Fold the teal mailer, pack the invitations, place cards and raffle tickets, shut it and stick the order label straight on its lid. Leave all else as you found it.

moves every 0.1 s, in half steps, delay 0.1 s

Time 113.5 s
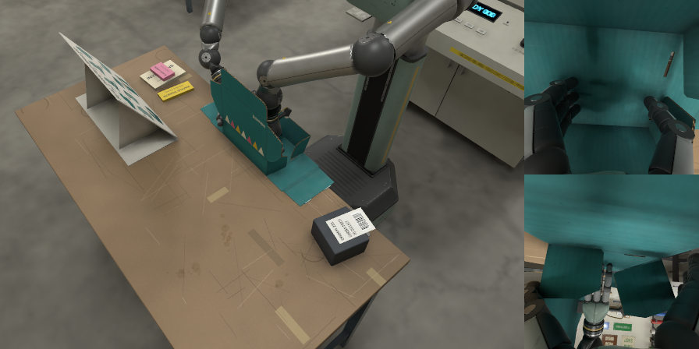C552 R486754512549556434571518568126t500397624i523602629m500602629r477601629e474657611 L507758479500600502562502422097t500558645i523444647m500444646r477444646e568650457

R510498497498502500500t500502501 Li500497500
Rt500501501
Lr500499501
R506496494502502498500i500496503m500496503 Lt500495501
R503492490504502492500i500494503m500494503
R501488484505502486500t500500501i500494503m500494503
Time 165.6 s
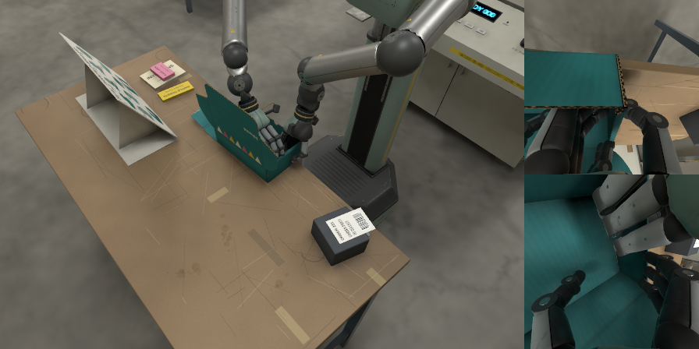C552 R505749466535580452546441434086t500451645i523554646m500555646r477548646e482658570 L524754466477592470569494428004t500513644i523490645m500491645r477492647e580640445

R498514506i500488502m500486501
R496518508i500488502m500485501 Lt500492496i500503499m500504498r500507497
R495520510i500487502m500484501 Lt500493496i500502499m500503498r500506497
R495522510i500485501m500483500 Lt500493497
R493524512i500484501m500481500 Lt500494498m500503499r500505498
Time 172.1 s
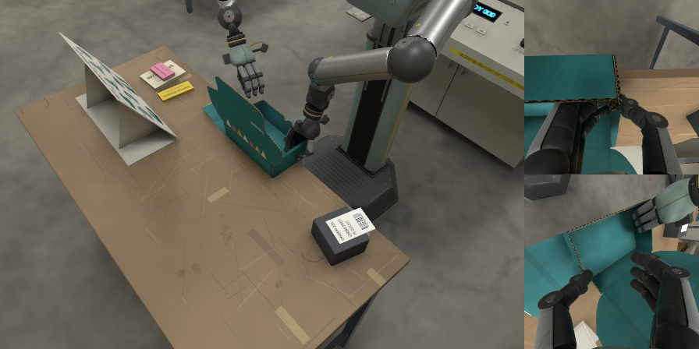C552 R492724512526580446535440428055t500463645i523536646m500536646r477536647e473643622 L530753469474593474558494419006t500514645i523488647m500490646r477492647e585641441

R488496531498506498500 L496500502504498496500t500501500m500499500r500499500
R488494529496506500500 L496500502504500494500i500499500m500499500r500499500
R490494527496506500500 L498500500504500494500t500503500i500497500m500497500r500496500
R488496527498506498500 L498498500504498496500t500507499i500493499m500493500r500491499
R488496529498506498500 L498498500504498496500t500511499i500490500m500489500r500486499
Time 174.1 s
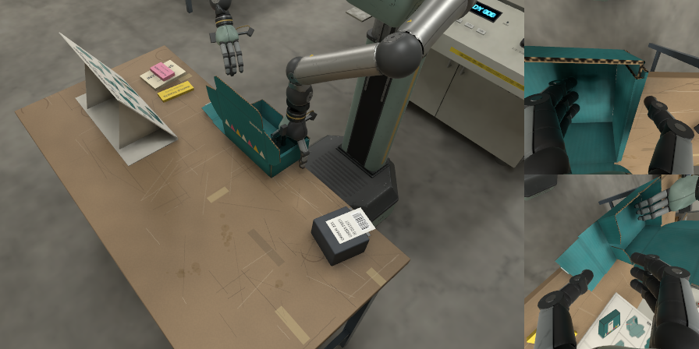C552 R476727542516572432517430430055t500463645i523536646m500536646r477536647e488643656 L525754470494599486562493422099t500559645i523443647m500442647r477442647e579641445

R489520523496504498500 L498498500502498496500
R491520521496504500500 L498500500504498494500
R491520519494504500500 L498500500504498494500
R491520519494504500500 L498500500504498496500
R493522518496504500500 L498498500504500496500
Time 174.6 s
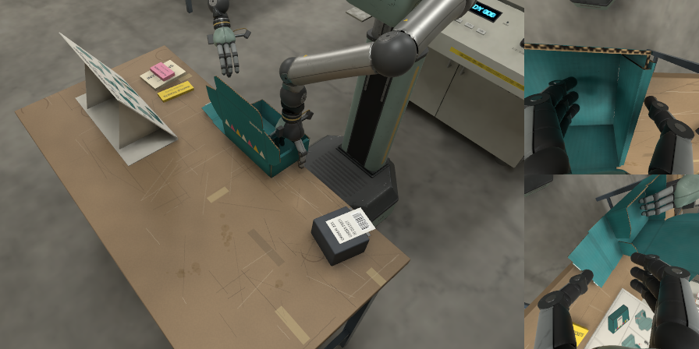C552 R472733548514568428513427433055t500463645i523536646m500536646r477536647e490644659 L523754470500599489563492423099t500560645i523443647m500442647r477442647e577642447

R493522518496502498500 L498498500504500496500
R493522518496502498500 L498500500504498496500
R491522519494504500500 L498500500504498494500
R493518516494504500500 L498498500504498496500
R495512512
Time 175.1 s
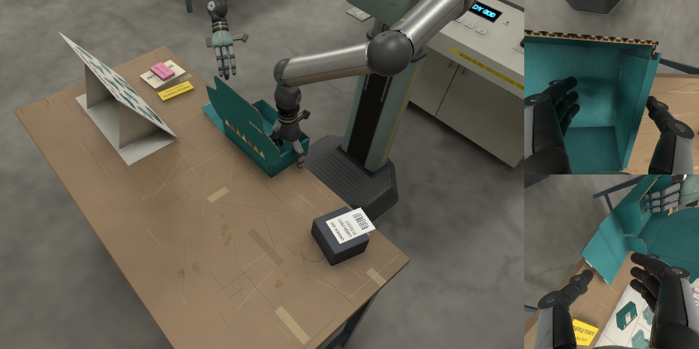C552 R470738553513565426511424436055t500463645i523536646m500536646r477536647e491645661 L522755471504600492563491423099t500560645i523443647m500442647r477442647e575643449

L502500500
hold
hold
hold
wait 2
R504498498
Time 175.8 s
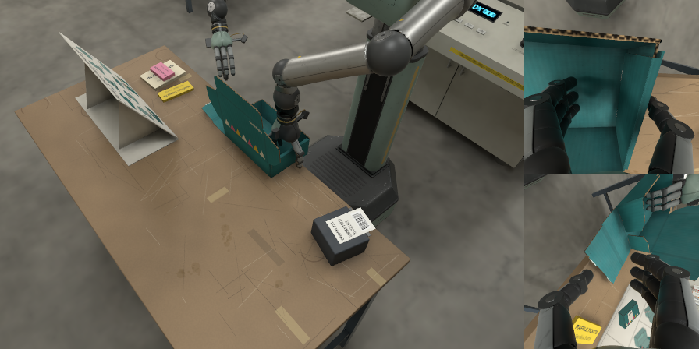C552 R469740554512565425511424436055t500463645i523536646m500536646r477536647e492646661 L522755471505600493563492423099t500560645i523443647m500442647r477442647e575643449

hold
hold
hold
L502506500500500498500
L502514500
L504518500500500500500
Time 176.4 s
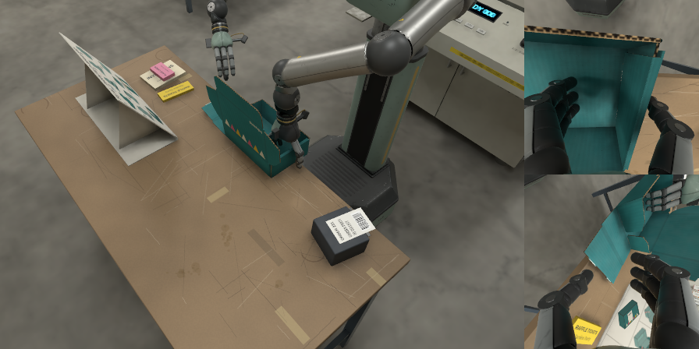C552 R469740554512565425511424436055t500463645i523536646m500536646r477536647e492646661 L522755471505600493563491423099t500560645i523443647m500442647r477442647e574643450

L504516498
L504516498i500499500r500499500
hold
hold
R500498498 Li500499500
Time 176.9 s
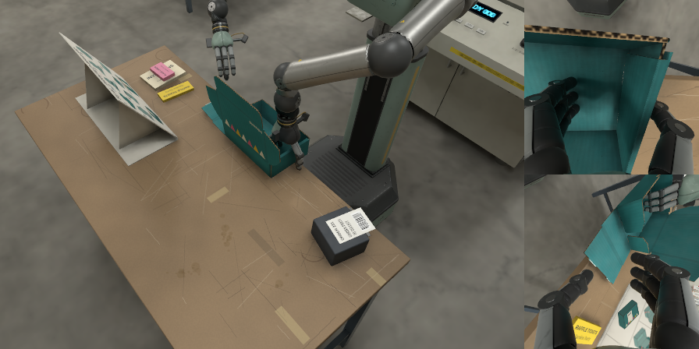C552 R469740554512564425511424436055t500463645i523536646m500536646r477536647e492646661 L522757471504600495563494423100t500560645i523443646m500442646r477443647e575645449

R500504498
R502542498498500498500e482514475 Li500498500r500498500
R504582496494500498500
R513586483490500499500 Li500498501m500499501
R528566470490502499500
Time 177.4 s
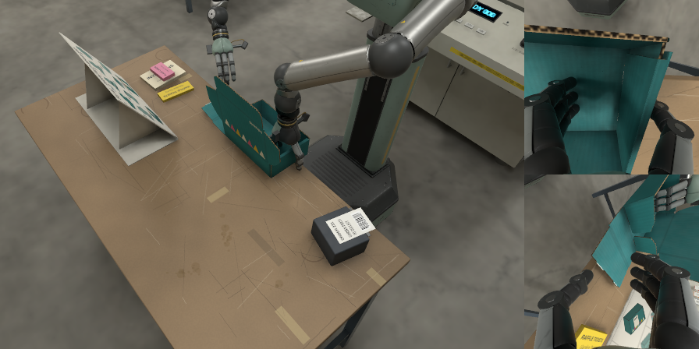C552 R469749553513563423510422438055t500463645i523536646m500536646r477536647e489649656 L522757471504600495563494423100t500560645i523443646m500442646r477443646e576645449

R536518460500502502500
R537474456514500503500
R526436460528500504500 Li500497500
R516418469540500506500 Lr500501500
R520414467545498507500
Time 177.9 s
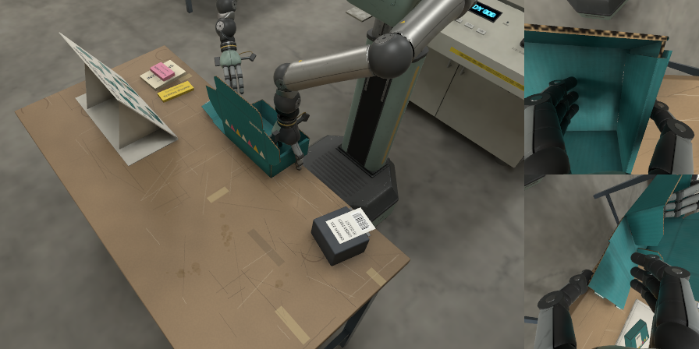C552 R477751544512568428511427433056t500463645i523536646m500536646r477536647e486652651 L522757471504600496563494423099t500560645i523443647m500442647r477441647e576645449

R526420460545498509500e460462432 Li500497500m500498500
R533426450547498509500e447460395
R540432439547500509500e443454355
R546448431547500509500 Le483504515
R551458425549500509500 Li500496500
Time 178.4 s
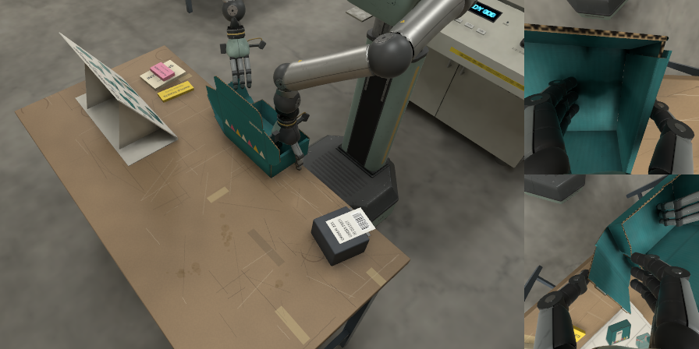C552 R484731532507592460515460410057t500462645i523536646m500536646r477536647e475641630 L522757471504600496563494423100t500560645i523443647m500442647r477442646e576645449

R557470420547500509500
R557484424545500507500
R539492452528500504500t500502499
hold
R502498502
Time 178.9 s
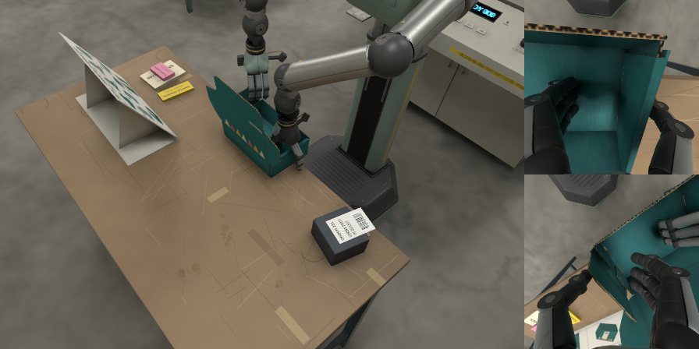C552 R498725514501600497517497401057t500462645i523536646m500536646r477536647e475632582 L522757470504600496563495422101t500560645i523441647m500441646r477441646e575644449

Li500498500r500502501
Rt500501500
Lm500499500
R502500498
R500502498 Lm500499500
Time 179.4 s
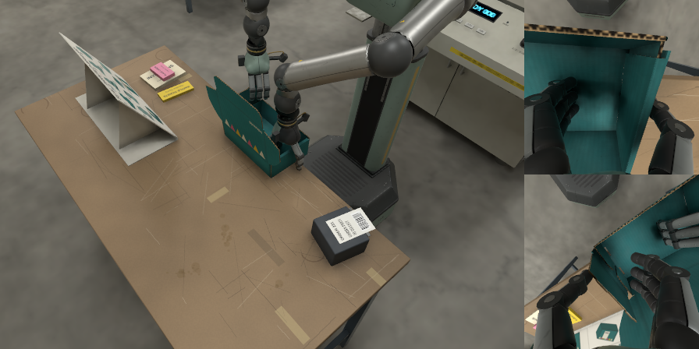C552 R498725515501600497517497401056t500463644i523536646m500536646r477536647e475632582 L522757471504600496563494423100t500560645i523442647m500442647r477442647e575644449

Lm500500501
Lm500500501
Lm500501500
Rt500500501 Lm500501500
R493484508498498500500i500497500m500497500r500497500e497480514 Lm500500499
R475456524496492498500i500495500m500495500r500495500e492462541 Lm500500501r500502500
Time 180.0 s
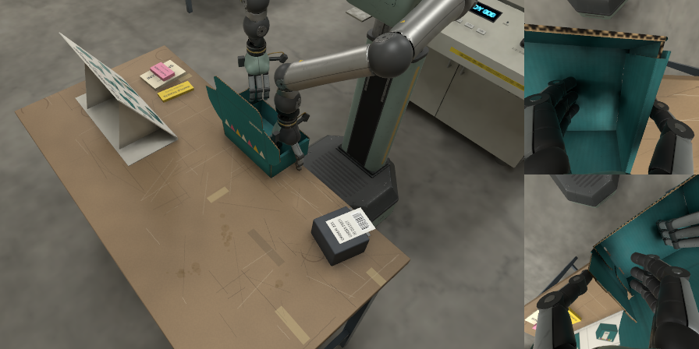C552 R498725514501600497517497401056t500462645i523536646m500536646r477536647e475632581 L522757471504600496563494423100t500560645i523442647m500442647r477442647e575644449

R456452541490484495500r500495500 Lm500500501
R441478554485474491500t500502499i500499500m500499500r500499500 Li500498500m500500501
R432504562481466491500t500507499i500498500m500498500r500498500
R428512563479464491500t500502500
R430514560479464489500t500504500i500498500m500498500 Lm500501500
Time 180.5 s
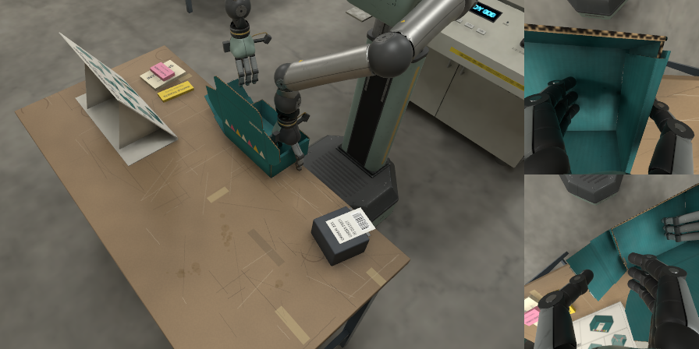C552 R485719525507599487534486407050t500464645i523532646m500532647r477532647e472628604 L522757471504600496563494423100t500560645i523442647m500442647r477443646e575644449

R430514560479464489500t500503500i500498500m500498500r500498500e510510590 Lm500499500
R432520562479470489500t500508498i500496499m500496499r500496499 Lr500500501
R434530564481478489500t500501500i500499500m500499500r500499500 Lm500499500
R440544566483486489500r500501500
R444552562483492489500t500498501
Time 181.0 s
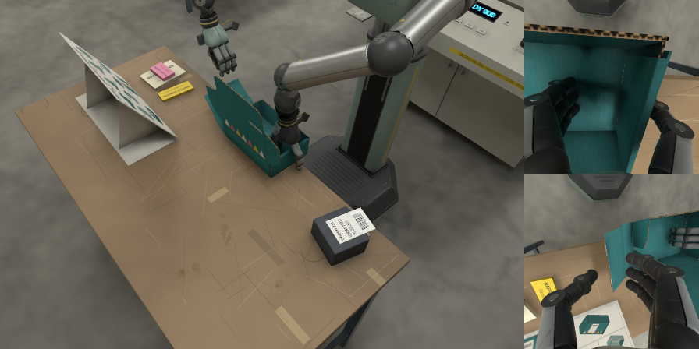C552 R466724542522594473556465425040t500470644i523529646m500529646r477528646e474633628 L522757471504600496563494423100t500560645i523442647m500442647r477443647e575643449

R457566551488498493500i500501500m500501500 Lr500499500
R474582534
R489590515
R498596504504500504500
R504576500e492524466
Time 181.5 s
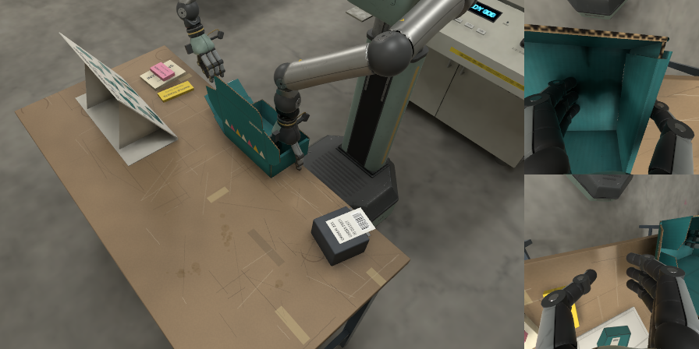C552 R456744554528589465557455431044t500468645i523530646m500530646r477530646e476642632 L522757471504600495563494423100t500560645i523442646m500442646r477443647e575643449

R504534498502500504500e495510482 Lr500498500
R500504498
hold
hold
Lr500498501
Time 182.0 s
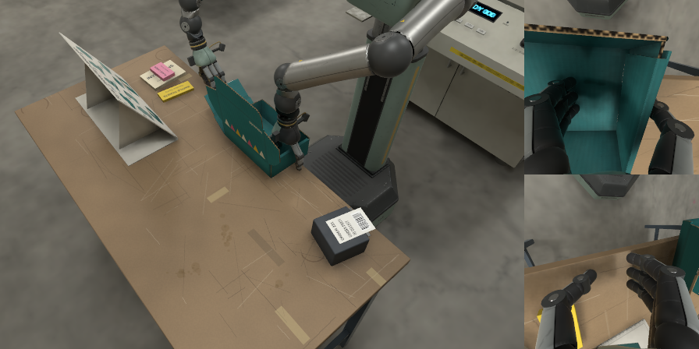C552 R456754554527591467558458430044t500468645i523530646m500530646r477530646e475646628 L522757471504600495563494423100t500560645i523442646m500442646r477443646e575644449

R506498496500500498500
R519496479489500489500
R534492460477500481500
R541490449470500476500 Li500498500
R541488449472500476500 Lr500497500
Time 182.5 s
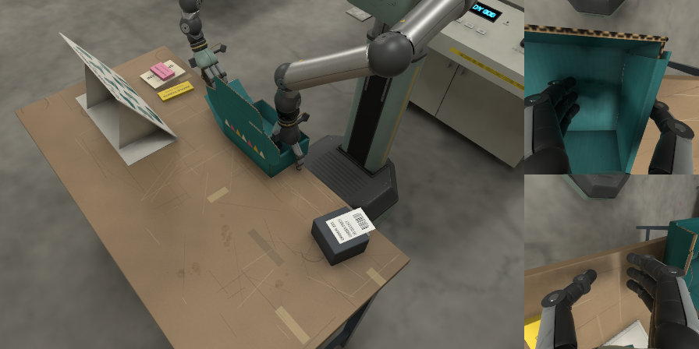C552 R459753551531587462555451432044t500468645i523530646m500530646r477530646e475648628 L522757471503600495563494423100t500560645i523442646m500442646r477443647e575644449

R539480454479500483500
R537470456485500489500
R537466456481500485500
R537468456477500481500
R537472456477502481500 Li500499500m500501500
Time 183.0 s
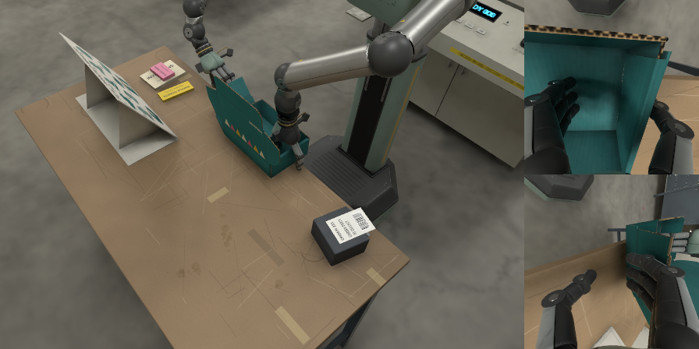C552 R469747537545571446545430445044t500468645i523530646m500530646r477530646e476652628 L522757471503600495563494423100t500560645i523442646m500442646r477442647e575644449

R539476454479500483500
R541480451485500487500e501516486
R543484449489500491500e499514482
R539492454492500495500e501516484 Lr500496500
R537496458
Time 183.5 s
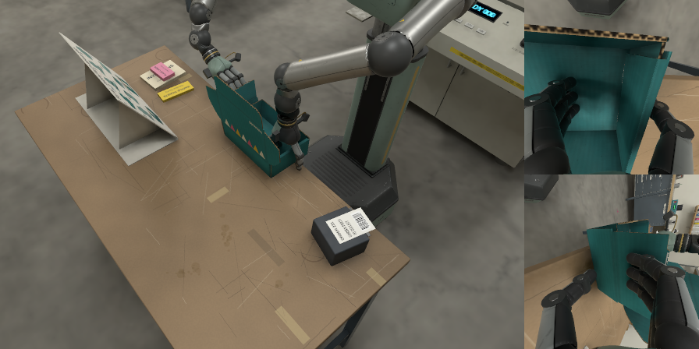C552 R481740523554552434533415459044t500468645i523530646m500530646r477530646e477657627 L522757471503600495563494423100t500560645i523442646m500442646r477443647e575643449

R534498462 Li500499501m500501501
R528500466502500502500
R522502473513500509500m500501501r500502501
R517502483523500519500r500503501 Lr500496500
R511502489530500524500
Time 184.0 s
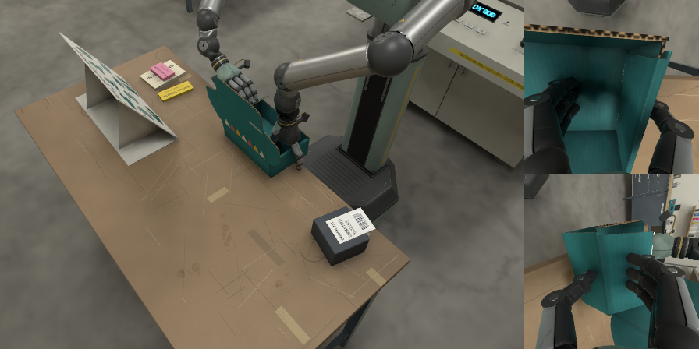C552 R488740514554554435534416458043t500468645i523530646m500530646r477528646e476659623 L522757471504600495563494423100t500560645i523442647m500442647r477442647e575644449

R509504491530498526500r500503501 Lr500496499
R509506491530498526500
R509510491532500526500m500501500r500501500
R507510492532500526500r500499500e490472436 Li500498500r500501500
R507510492532498524500e494472430
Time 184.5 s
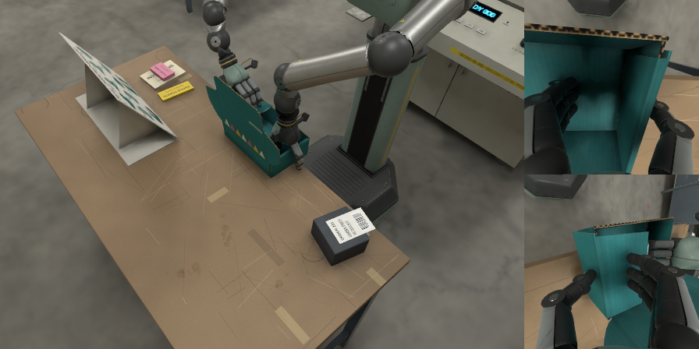C552 R490742512539579453550439439043t500468645i523530646m500530647r477531647e473652614 L522757471504600496563494423100t500560645i523442647m500442647r477439646e575644449

R508514494532498524500e497478426 Lr500503501
R506518494532500526500e501478416
R506520496532500526500e507484411
R506524496532500526500e512488407 Lm500500499
R504530496532500526500 Lm500500499r500502500
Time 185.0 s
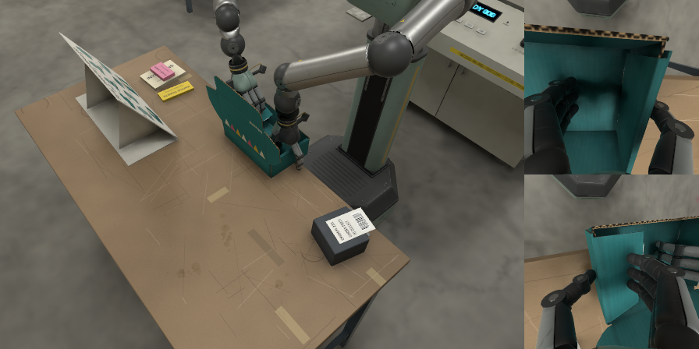C552 R491745510519595477560470426045t500468645i523530646m500531647r477530646e473646595 L522757471504600496563494423100t500560645i523442647m500442647r477441647e575644449

R502534498532500526500m500499500r500499500 Li500498500
R502534496532500526500 Li500498500m500499500
R502534498530500524500i500500501
R500520500519500517500t500502500r500499500 Lr500503501
R500508502t500502499
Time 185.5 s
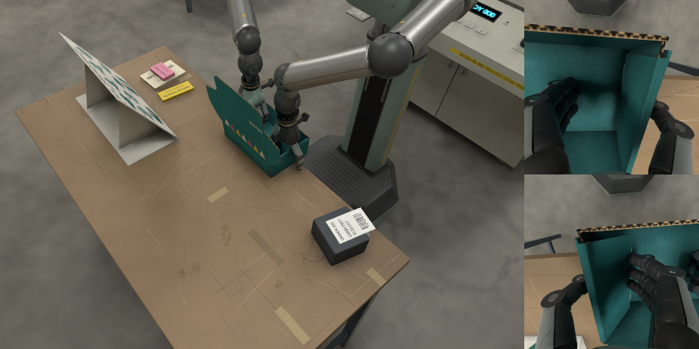C552 R492754509498600504563504423046t500467645i523531646m500530647r477530647e480647569 L522757471504600496563494423100t500560645i523442646m500442646r477440646e575644449

Rt500503499i500499500 Lr500504501
Lm500501501r500505501
hold
R500500502498498502500t500505499i500496499m500497500r500497500 Lr500505501
R498500504493498510500t500513497i500492498m500493499r500493499
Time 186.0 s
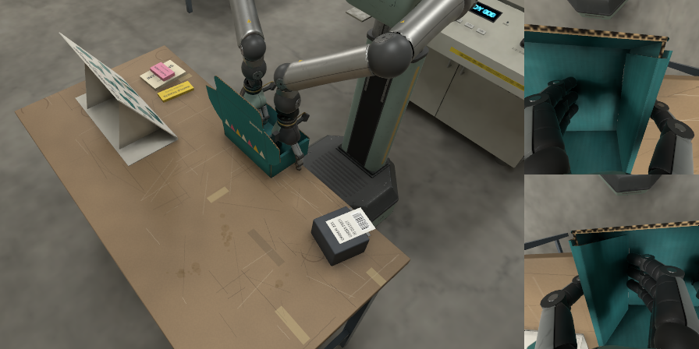C552 R492755510495600507563509423045t500468645i523531647m500530647r477530647e482647566 L522757471504600496563494423100t500560645i523442646m500442646r477441646e575644449

R498500508485500517500t500522493i500488497m500489497r500489497 Lr500505501
R498498508481500519500t500523493i500488497m500489497r500489497
R500498506479500519500t500521493i500488498m500489498r500490498 Lm500500501r500506501
R504496504481500519500t500518494i500489498m500491499r500492499
R506494502481500519500t500517494i500490498m500492499r500493499
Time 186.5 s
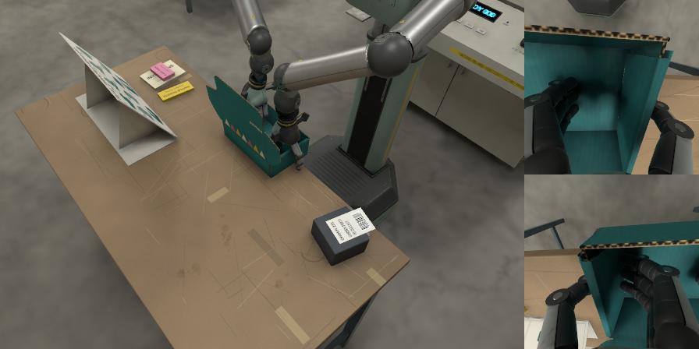C552 R491755512480598494562508422022t500479642i523521645m500519644r477518644e479647573 L522757471504600496563494423099t500560645i523443647m500443647r477442646e575644449

R504494502487498513500t500517494i500491498m500493499r500494499
R502496502494498506500t500518494r500494499 Lm500499501
R502496502496500504500t500518493i500491498m500493498
R502496500496500504500t500517493i500491498m500493498r500494498
R502496500498500504500t500517493i500491498m500493498r500493498 Li500497500m500498500
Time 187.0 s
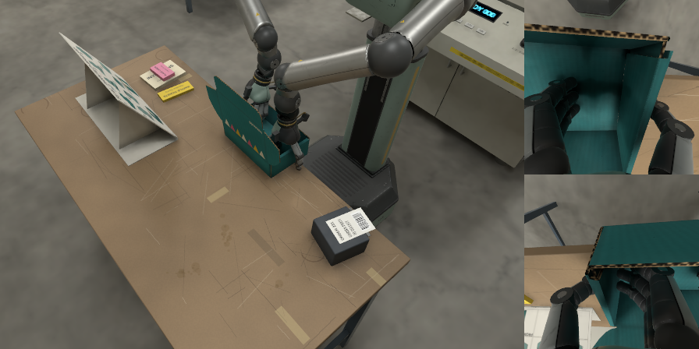C552 R490755513470594485562507421012t500484643i523515644m500514645r477513644e477648576 L522757471504600496563494423100t500560645i523442647m500443647r477443647e575644449

R502494502496500504500m500493498r500492498 Lr500503501
R502494502t500515493i500494499m500494499r500492498
R502496500496500502500t500515493i500494499m500494499r500492497 Lr500502501
R502496500t500515493r500491497
R502496500500500502500t500516493m500494498 Lr500502500
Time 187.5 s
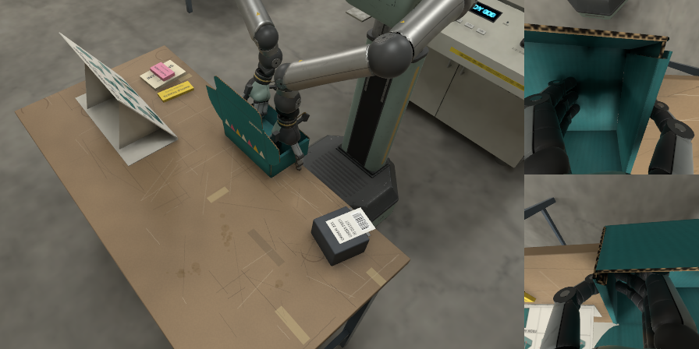C552 R490755514467593482561506421005t500488642i523510644m500510644r477510644e477648578 L522757471504600496563494423100t500560645i523442647m500442647r477443647e575644449

Ri500494498r500491496
Rt500517492i500493498m500493498r500490496
L504502500t500498500i500501500m500501500r500503500
L504466502t500494500i500505500m500505500r500506500
Rr500489495 L502424502t500491500i500510500m500509500
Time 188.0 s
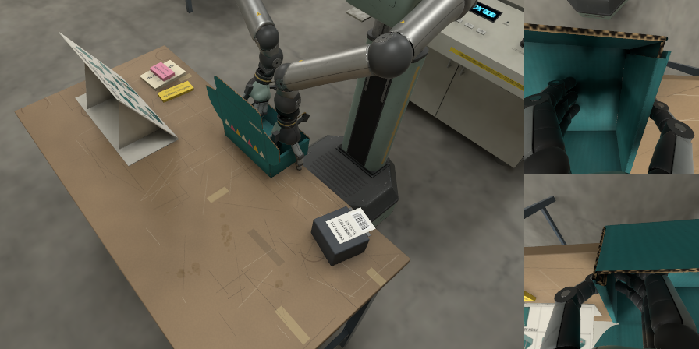C552 R490755514467593482561507421004t500488643i523510645m500510645r477510644e477648577 L522757471504600496563494423100t500560645i523441647m500442647r477443646e575644449

L500398502t500497500i500505500m500505500r500505500
L498402506502498504500t500499500i500505500m500505500r500505500
L483428519517494515500t500500499i500504500m500504500e534466474
L470458530530492526500t500498500e552494463
L462476532534490532500t500496500e560516458
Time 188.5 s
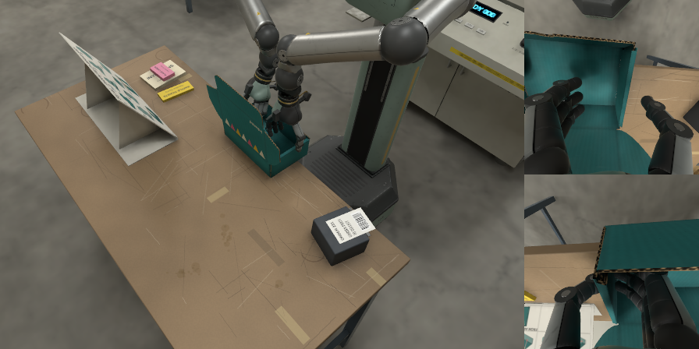C552 R490754514467593482561507421004t500488643i523510645m500510645r477510644e477648577 L520735473500600499565499424086t500554645i523450647m500450647r477451646e580631444

L462486534536490534500t500499500r500501500
Rr500488495 L460490539536490536500t500495500i500503500m500503500r500503500
L458496541536490534500t500499500i500501500m500501500r500500501
L451504543532490530500t500498500m500501500r500501500
R500498502 L445516545526492524500i500499500m500499500r500499500
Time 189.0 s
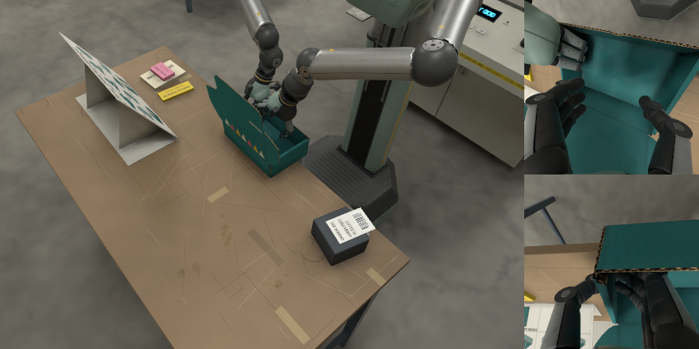C552 R490754514467593482561507421004t500488643i523510645m500510645r477509644e477648577 L508731483469590529565543437080t500551645i523453647m500453647r477453647e596640435

L443528546515496515500
L445536543e448534531
Ri500494499r500488494 L445538543e440526538
L454534537e446526537
L475522524e469518524
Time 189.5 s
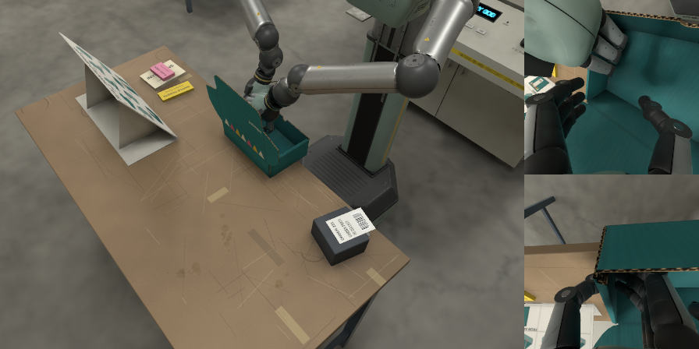C552 R490754514467593482561507421004t500488643i523510645m500510645r477509645e477648577 L494737493458582538561557445080t500550645i523452647m500452647r477453647e589651440

Le491506509
hold
hold
L500520500500502502500
Rt500517492i500493497r500487493 L498536498
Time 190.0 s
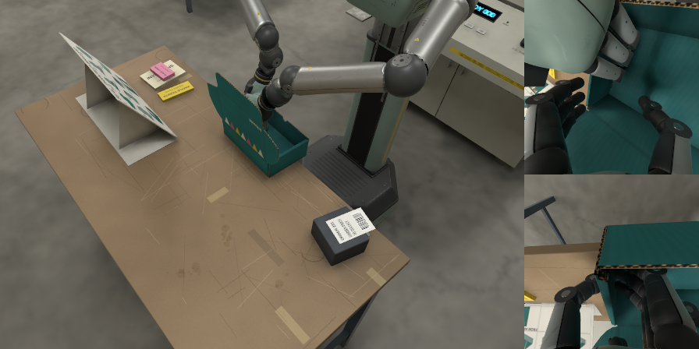C552 R490754514467593482561507421004t500488643i523511646m500510645r477509644e477647577 L489741497458582538561557445080t500550645i523452647m500452647r477453647e585653443

L500534498500502500500
L504520496
L508516496
L508516496
L506514498i500506501
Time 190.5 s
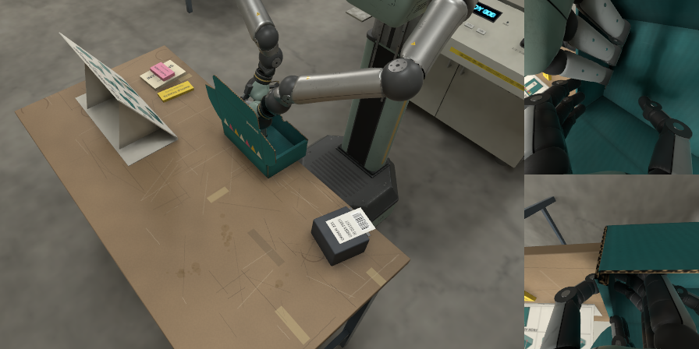C552 R489754514467593482561507421004t500488643i523510646m500510645r477508644e477647577 L489748496457581539560558445080t500550645i523447646m500452647r477452647e585657444

Li500508501
Li500511502
Li500513502
Rt500516493i500495499m500495499r500488494 Li500514502
Rt500513494i500496499m500497499r500489494 L504510500i500516502
Rt500512495i500497499m500498499r500491495 L506514498i500517501
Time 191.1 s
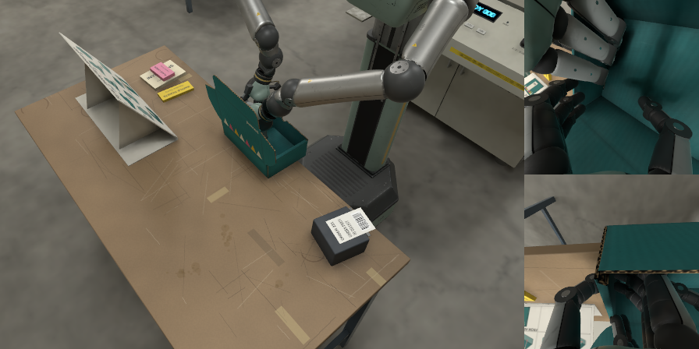C552 R490754514467593482561507421004t500487644i523510646m500510645r477508644e477648577 L489748495457581540559559445080t500550645i523445646m500452647r477452647e586658444

Rt500510496i500498500r500492497 L508516496i500518501
Rm500499500r500493497 L510516495i500520501
Rt500509497i500498500 L510518493i500522501
Ri500497499m500498500 L510520493i500525501
Rm500497499 L510520493i500527501
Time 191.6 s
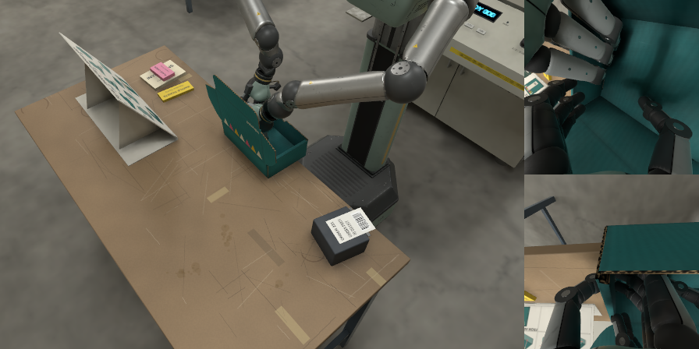C552 R490754514467593482561507421006t500487644i523511647m500511646r477509644e477647577 L490749495456580541559560446080t500550645i523442646m500452647r477452647e587659444

L511522491i500530500
Rr500493497 Li500532500
Li500535499
Li500537499
Li500539498
Li500541498
Li500543497
Li500545496
Li500547495
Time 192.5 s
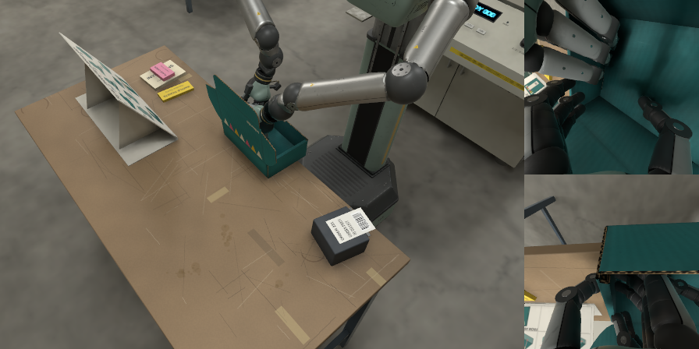C552 R490754514467593482561507421006t500487644i523511647m500511646r477509644e477648577 L490749495456579542558561446080t500550645i523441646m500452647r477452647e587659443

Li500548494
Li500549494
Li500550493
Li500550493
hold
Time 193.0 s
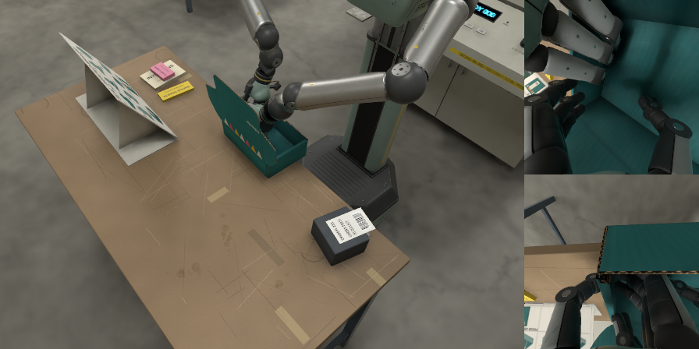C552 R490754514467593482561507421006t500487644i523511647m500511646r477509644e477648577 L489749495455579542558561446080t500550645i523443646m500452647r477452647e587659444

hold
Rt500512495i500495498m500495498r500490496 L510514493492502493500
Ri500494498 L506504498
R500496502t500513494m500494498r500489495 L502498502
Rt500512495 L502492504492502495500e480480507
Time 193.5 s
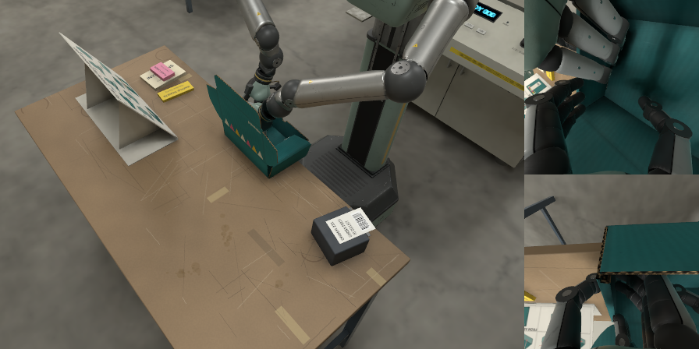C552 R490754514467593482561507421005t500488644i523511647m500511646r477510645e477648577 L489747495456579542558561446080t500550645i523452646m500452647r477452647e586658444

L506472500e488468499
L502436500i500493503e499458490
L510418493i500478506
R502498500 L517410489i500474505
R494500492 L544438473500498498500i500480502
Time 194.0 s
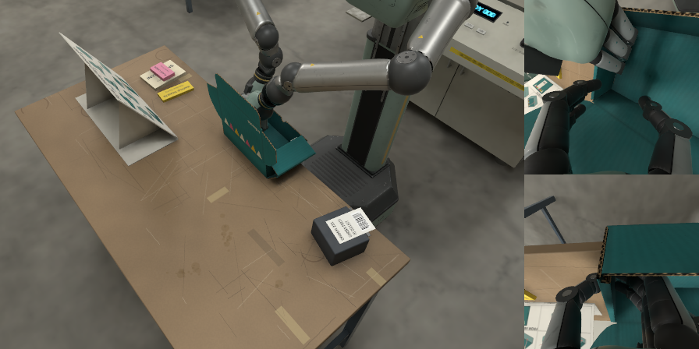C552 R489754514467593482561507421005t500488644i523512647m500511646r477509644e477647577 L490733495458582539559558443080t500550645i523473646m500452647r477452647e586650441

R485500483500502500500 L574468457500496498500i500483501
R479500479 L587484443498496496500i500489500e576476461
R481498479500504500500e505496486 L582488435494496492500
R479498479 L570494428489496489500
R479498481 L557500422487496483500
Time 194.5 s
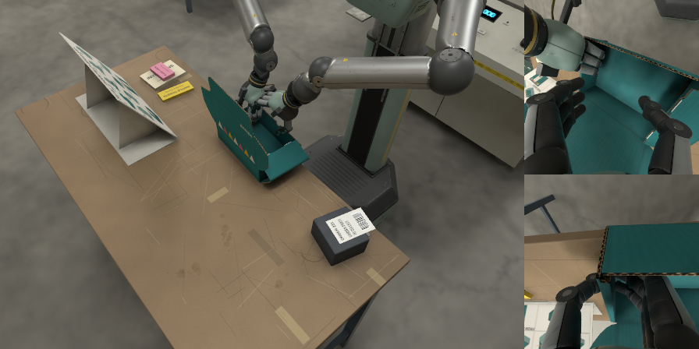C552 R485754509467593483560507420005t500488644i523511647m500511646r477509644e478647576 L509726480460585535563553443080t500550645i523453647m500452647r477452647e604641432

R477498481498504502500 L549502415485496479500
R477498481 L545504411481498477500
R479500481500502500500 L543504411480498475500e488466501
R479498481500502500500 L545504411480496475500e484470505
R479498481500504500500 L545504409479496477500e482474507
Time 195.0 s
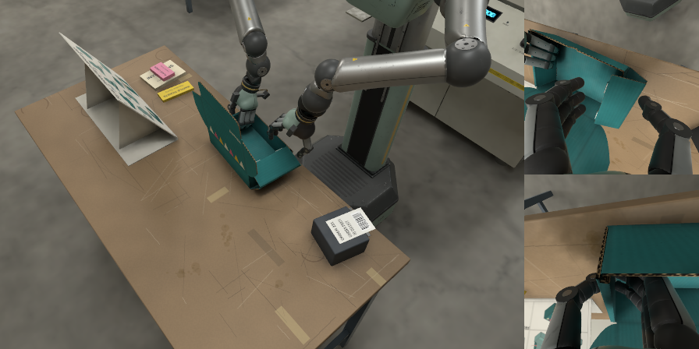C552 R478754503466593484558507419005t500488644i523511647m500511646r477509644e479647573 L522727456477595520573530439080t500550645i523452647m500452647r477452647e609634430

R481498481 L541504417481498479500
R489498489 L523500450487498487500
L509500485
Rm500495498r500488494 L502500502498500498500
hold
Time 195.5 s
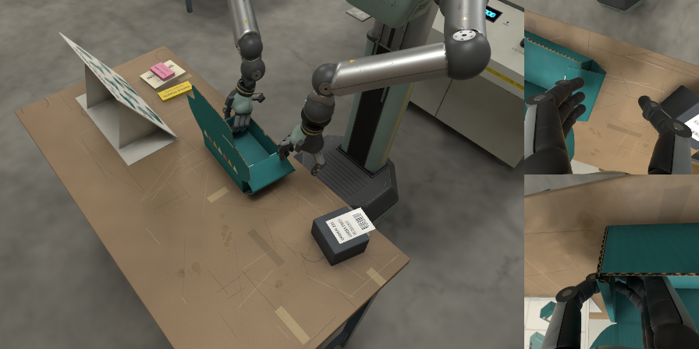C552 R475754500466593484557507418005t500488644i523511647m500510646r477509644e480647571 L529729441488599509577514438080t500550645i523452647m500452647r477452647e607630431

hold
hold
R500498504
L498500504
hold
hold
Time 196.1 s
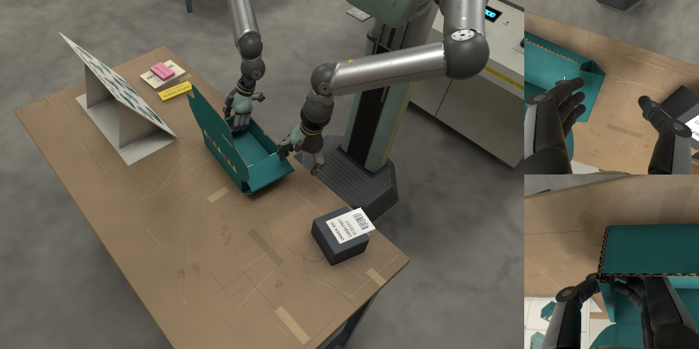C552 R475754500466593484557507418005t500488644i523511647m500510646r477509644e479647571 L529729442489599509577514438080t500550645i523452647m500452647r477452647e606630431

hold
R500500502t500506497i500497499m500498499r500494497 L502498502
Rt500501500i500499500m500499500r500499500
Rt500499500i500501500m500501500r500501500
hold
Rt500499500i500501500m500501500r500501500
Ri500501500m500502500r500501500
Rt500495500i500506500m500505500r500505500
R502498502t500491500i500510500m500509500r500511501
